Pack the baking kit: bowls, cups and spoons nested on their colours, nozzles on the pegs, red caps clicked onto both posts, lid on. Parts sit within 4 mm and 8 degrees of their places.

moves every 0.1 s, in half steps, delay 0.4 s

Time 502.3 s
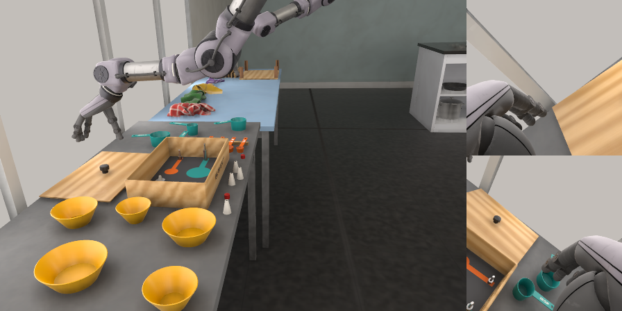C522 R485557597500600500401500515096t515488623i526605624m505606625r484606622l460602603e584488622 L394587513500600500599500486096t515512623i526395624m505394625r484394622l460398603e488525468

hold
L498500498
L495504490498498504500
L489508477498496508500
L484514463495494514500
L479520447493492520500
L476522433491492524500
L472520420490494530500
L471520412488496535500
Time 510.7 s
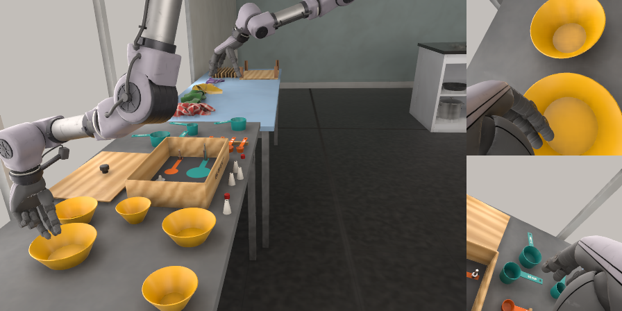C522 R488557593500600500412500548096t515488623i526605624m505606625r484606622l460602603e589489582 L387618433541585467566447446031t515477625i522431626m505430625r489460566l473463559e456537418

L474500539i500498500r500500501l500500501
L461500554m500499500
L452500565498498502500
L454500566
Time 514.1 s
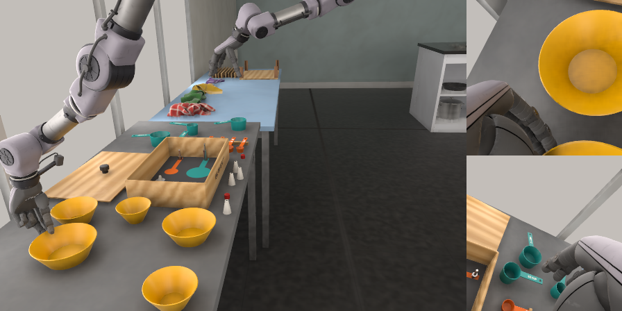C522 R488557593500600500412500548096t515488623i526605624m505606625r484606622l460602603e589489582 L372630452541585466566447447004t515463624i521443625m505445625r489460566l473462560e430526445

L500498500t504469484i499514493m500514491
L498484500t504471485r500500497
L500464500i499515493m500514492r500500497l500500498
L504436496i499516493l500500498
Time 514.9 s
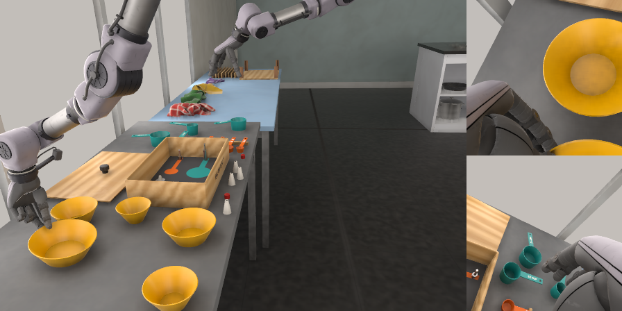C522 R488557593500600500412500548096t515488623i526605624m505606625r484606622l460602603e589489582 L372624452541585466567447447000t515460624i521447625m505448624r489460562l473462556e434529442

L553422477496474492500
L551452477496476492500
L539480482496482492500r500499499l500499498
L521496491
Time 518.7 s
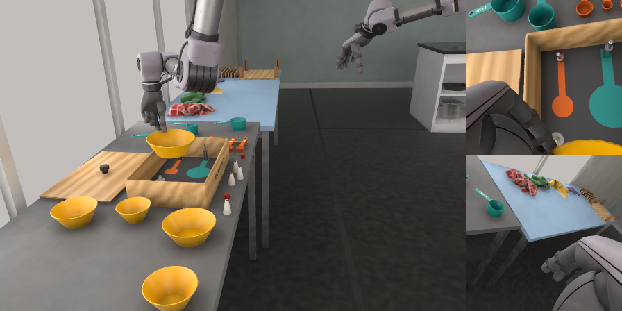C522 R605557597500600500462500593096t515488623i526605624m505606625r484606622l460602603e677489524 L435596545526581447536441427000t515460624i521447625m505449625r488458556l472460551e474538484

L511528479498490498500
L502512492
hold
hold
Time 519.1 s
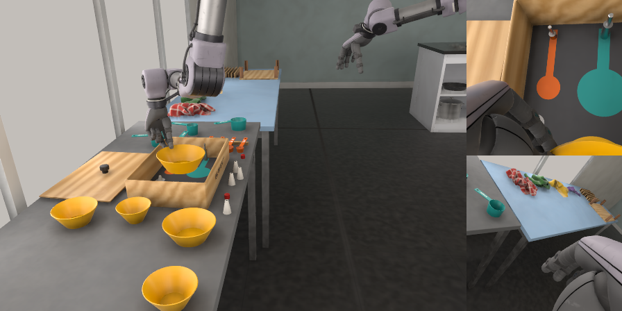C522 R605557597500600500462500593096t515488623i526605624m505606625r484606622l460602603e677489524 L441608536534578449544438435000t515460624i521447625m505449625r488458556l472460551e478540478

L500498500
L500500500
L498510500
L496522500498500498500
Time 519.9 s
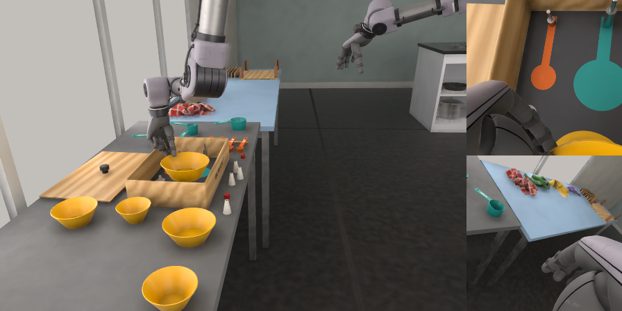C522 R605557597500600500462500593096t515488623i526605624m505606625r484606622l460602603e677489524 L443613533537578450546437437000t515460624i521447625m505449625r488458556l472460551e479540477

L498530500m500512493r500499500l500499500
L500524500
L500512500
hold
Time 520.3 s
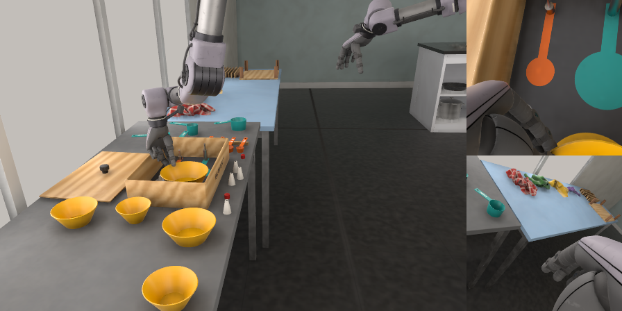C522 R605557597500600500462500593096t515488623i526605624m505606625r484606622l460602603e677489524 L441622533539576449545436438000t515460624i521447625m505449625r488458556l472460551e477539481

hold
L500500500t503477490i499511495m500509495
L500502500t501492497i500504498m500503498
L500502500t500501500i500499500m500499500
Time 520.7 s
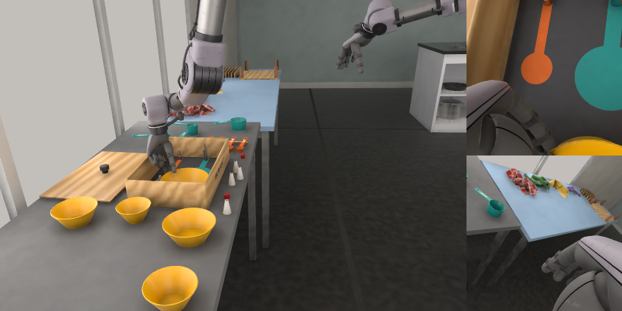C522 R605557597500600500462500593096t515488623i526605624m505606625r484606622l460602603e677489524 L441627533539577449544436438000t515460624i521447625m505449625r488457556l472460551e477539484

hold
Li500499500m500499500
Lt500500499i500499500m500499500
L500498500t500502500i500497500m500497500
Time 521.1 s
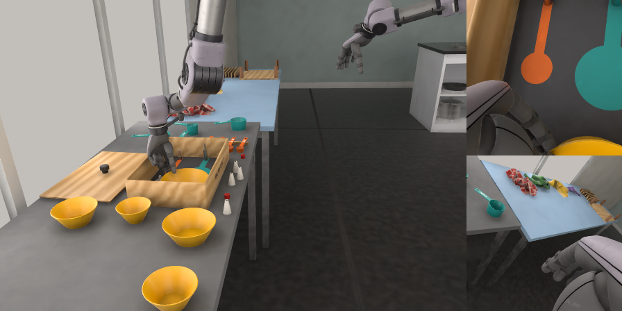C522 R605557597500600500462500593096t515488623i526605624m505606625r484606622l460602603e677489524 L441628533539577449545436438000t515460624i521446625m505448625r488457556l472460551e477539484

L500496500t500507500i501493500m500491500r500501503l500501502
L500496500t500510500i501490500m500488500r500501505l501502505
L500492500t500510500i501490500m500489500r500501505l501503506
L500480498r500501505l500502506
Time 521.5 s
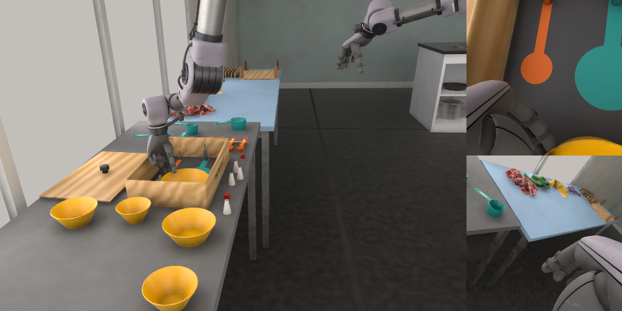C522 R605557597500600500462500593096t515488623i526605624m505606625r484606622l460602603e677489524 L441628533539577449545436438002t515462624i521444625m505446625r488457556l472460551e477539484

L502464494t500503500r500501505
L505440478502500502500r500501504
L508422460502502502500r500501503l500500501
L516428433502502502500
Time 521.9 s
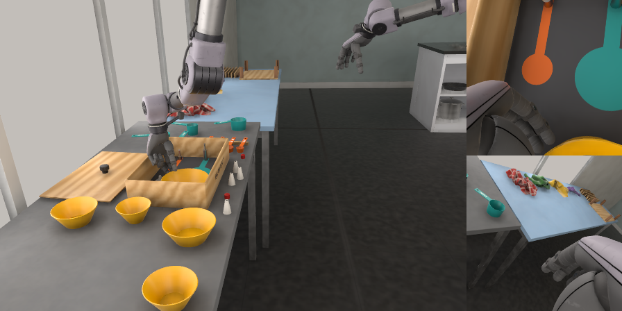C522 R605557597500600500462500593096t515488623i526605624m505606625r484606622l460602603e677489524 L441626533539577449545436438023t515472624i522434625m505434625r488458561l473462556e477539483

L521444415504504502500
L524466399504504502500
L526480393504504502500
L526492391504504502500
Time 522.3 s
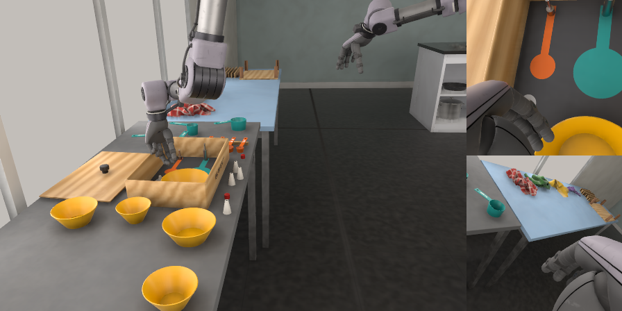C522 R605557597500600500462500593096t515488623i526605624m505606625r484606622l460602603e677488524 L443612526537578450545438436027t515474624i522432625m505433625r489460566l473463559e478539472

L526500395504504504500
L526508395506504504500
L526518395506504502500
L521532405504504502500
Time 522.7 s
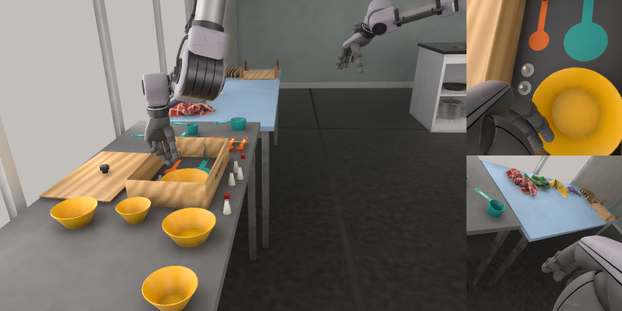C522 R605557597500600500462500593096t515488623i526605624m505606625r484606622l460602603e677488524 L448605504533581452545441433027t515474624i522432625m505433625r489460566l473463559e479533445

L518546419504504504500
L513548449
L507540478
L500522498
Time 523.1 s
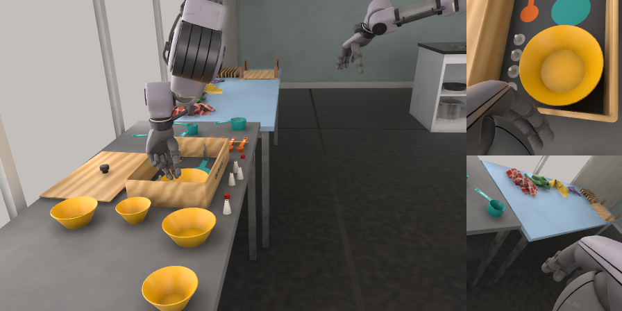C522 R605557597500600500462500593096t515488623i526605624m505606625r484606622l460602603e677488524 L453609479529584454544445429027t515474624i522432625m505433625r489460566l473463559e481516419

hold
hold
hold
L498510498
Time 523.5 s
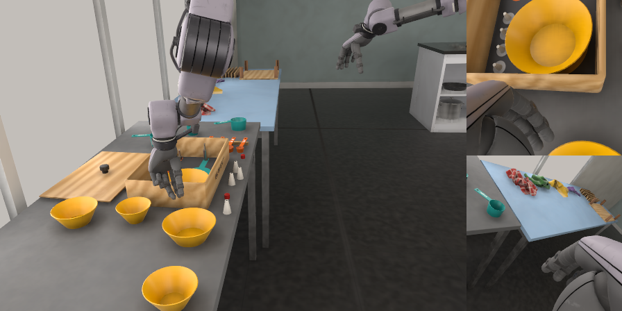C522 R605557597500600500462500593096t515488623i526605624m505606625r484606622l460602603e677489524 L455617472528585454544447428027t515474624i522432625m505433625r489460566l473463559e484516418

L498524496
L498538496
L498548496
L498540498
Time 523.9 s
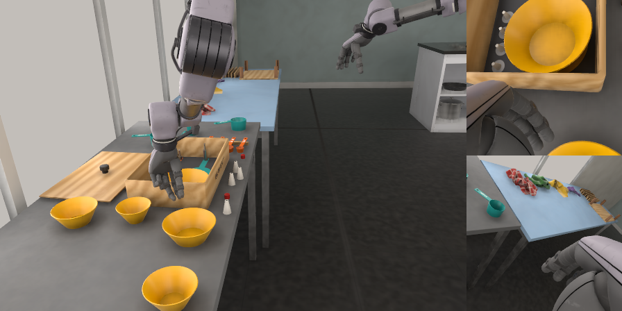C522 R605557597500600500462500593096t515488623i526605624m505606625r484606622l460602603e677489524 L455618472527585454544447428027t515474624i522432625m505433625r489460566l473463559e485517419

L500526498
L500514498
hold
hold
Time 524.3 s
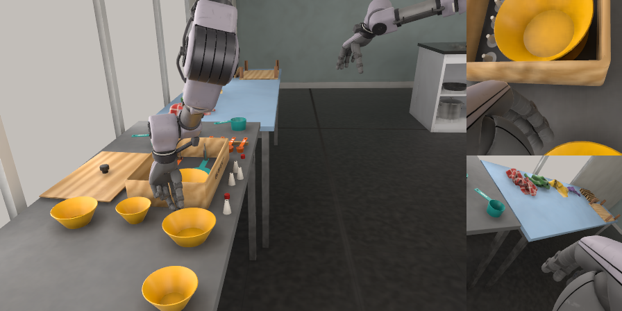C522 R605557597500600500462500593096t515488623i526605624m505606625r484606622l460602603e677489524 L455627471528585454544447428027t515474624i522432625m505433625r489460566l473463559e486520423

hold
Lt500499500i500501500m500501500
Lt500496500i500504500m500505500
hold
Lt500496500i500504500m500505500
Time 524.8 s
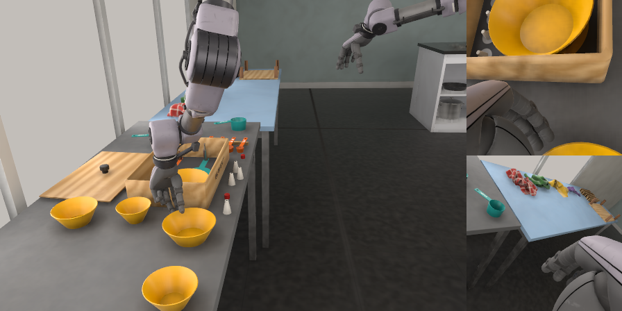C522 R605557597500600500462500593096t515488623i526605624m505606625r484606622l460602603e677489524 L455629471527585454544447428027t515474624i522432625m505433625r489460566l473463559e487522425

Lt500496500i500504500m500505500
Li500504500m500505500
Lt500497500i500504500m500505500
Lt500496500i500505500m500505500
Li500505500m500505500
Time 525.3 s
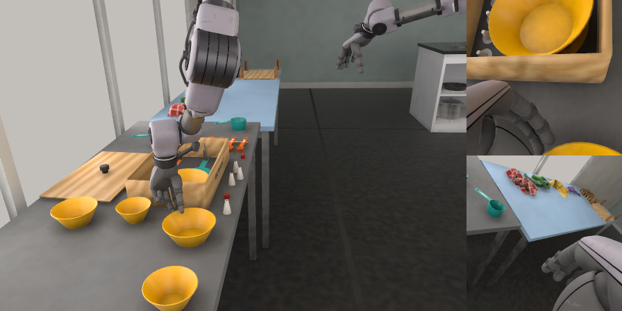C522 R605557597500600500462500593096t515488623i526605624m505606625r484606622l460602603e677489524 L455629471527585454544447428018t515470624i522436625m505438625r489460566l473463559e487522425

Lt500496500i500505500m500505500
Lt500496500i500505500m500505500
Lt500496500i500505500
L500498500t500496500i500504500m500501500
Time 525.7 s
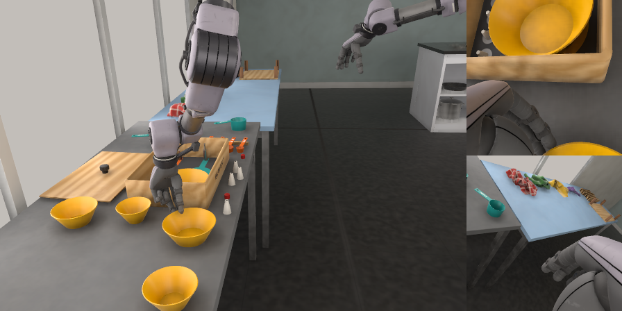C522 R605557597500600500462500593096t515488623i526605624m505606625r484606622l460602603e677489524 L455629471527585454544447428008t515466624i521442625m505444625r489460566l473463559e487522425

L500484500t501490497i500505498m500506497r500500499l500500499
L500466500t502479491i499510495m500511493r500500497l500500498
L498436500t504470485i499514493m500515491l500500497
L498412502i499514493r500500497
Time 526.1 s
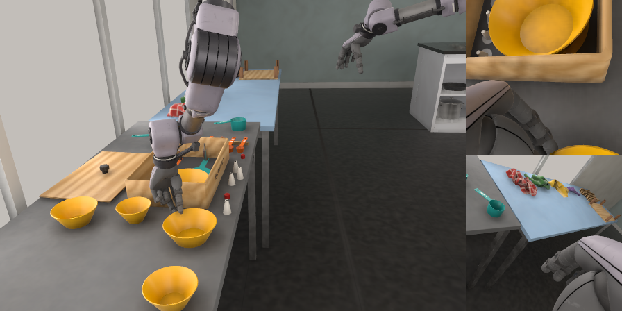C522 R605557597500600500462500593096t515488623i526605624m505606625r484606622l460602603e677489524 L455629471527585454544447428000t515463625i521447626m505448626r489460566l473463559e487522425

L498402508i499515493m500515491r500500497l500500498
L499402522500502498500i499516493m500514492l500500498
L495418550500504498500r500500497l500500498
L492442576498506498500
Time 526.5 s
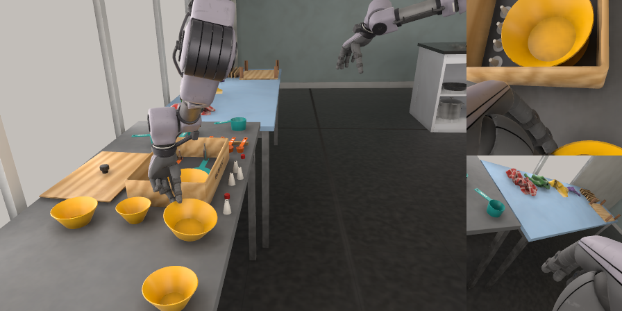C522 R605557597500600500462500593096t515488623i526605624m505606625r484606622l460602603e677489524 L455618471527585455544447428000t516461624i521447625m505449625r489460563l473463557e485518420

L489466596498508498500r500499497l500499498
L486486603498508498500
L488498608498508498500
L488500608498508498500r500499498l500499498
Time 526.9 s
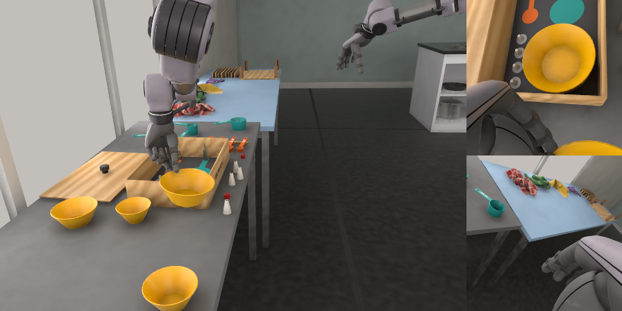C522 R605557597500600500462500593096t515488623i526605624m505606625r484606622l460602603e677489524 L454599479526585454543447427000t516460624i521447625m505450625r489460560l473463555e476508413

L488500608498510500500
L486502603498510500500
L488514602498508500500
L489530596498508500500r500499499l500499499
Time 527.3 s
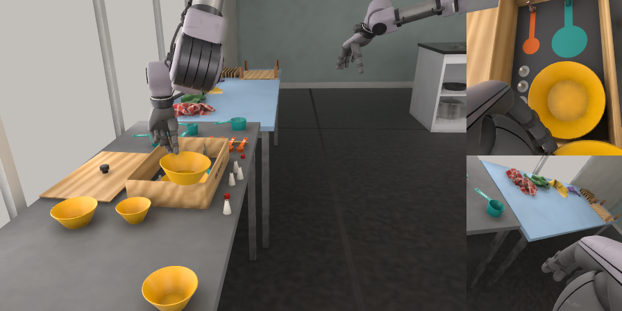C522 R605557597500600500462500593096t515488623i526605624m505606625r484606622l460602603e677489524 L451596502525584452538446425000t516460624i521447625m505450625r488459558l473462553e479524430

L492556576498506500500
L493572550
L497564522500502502500
L500544506
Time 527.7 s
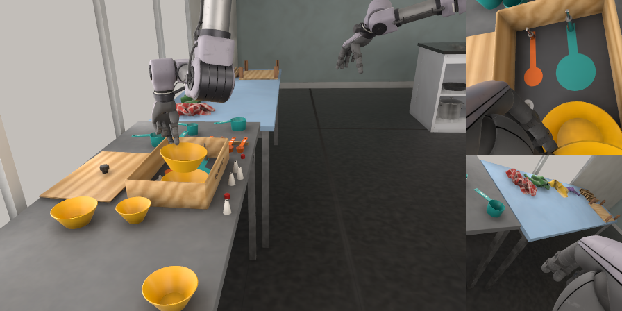C522 R605557597500600500462500593096t515488623i526605624m505606625r484606622l460602603e677489524 L448598524522583449532445423000t516460624i521447625m505450625r488458556l472461551e484538457

L500524500
hold
hold
hold
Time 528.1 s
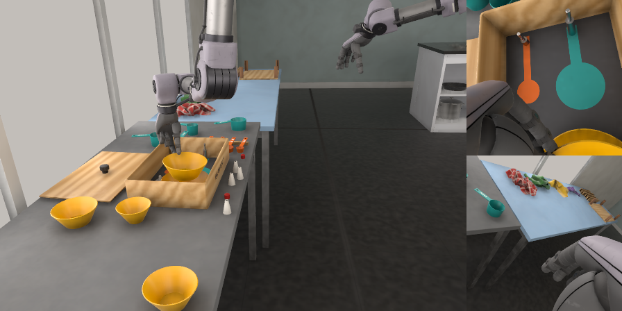C522 R605557597500600500462500593096t515488623i526605624m505606625r484606622l460602603e677489524 L447612534521583447530444423000t516460624i521447625m505450625r488457555l472460550e485541474

L496504496504500496500
L492512496506500492500
L490524493507502490500
L494532498506502492500
